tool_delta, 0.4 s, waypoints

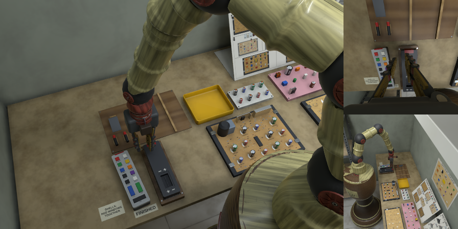R -76 870 523, 0 100 0, 93 0 37, 26. Base. Camera 957, 1 80 60, 100 -2 0

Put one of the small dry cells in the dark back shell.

R583465509500500502498 B500500500
